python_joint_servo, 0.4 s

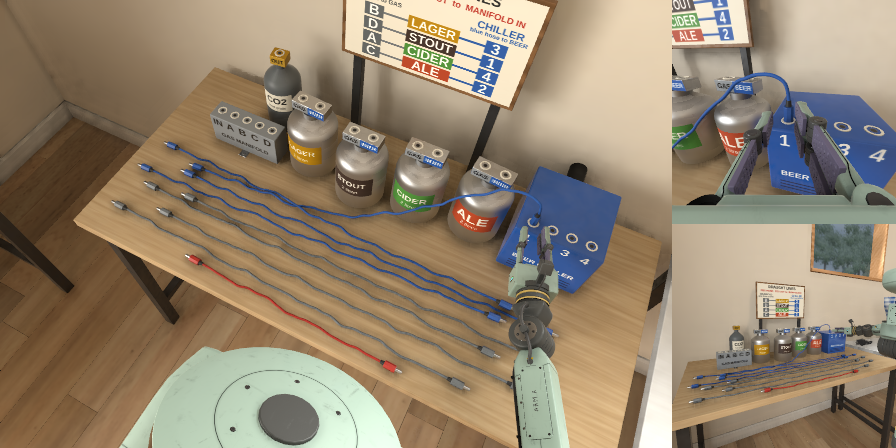R joints 99 102 -95 120 -28 -7 -52, 787 -213 983, 97 23 -10, 23 -97 -1, 28. Torso joints 575. Base. Camera 89 -82 1950, 47 23 -85, 46 -89 1
arm.servo_j([1.735, 1.780, -1.655, 2.094, -0.490, -0.130, -0.912])
arm.gripper.move(0.028)
torso.move(0.575)
base.move(0.000, 0.000, 0.000)

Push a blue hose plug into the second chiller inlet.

arm.servo_j([1.727, 1.625, -1.475, 1.768, -0.484, 0.807, -1.023])
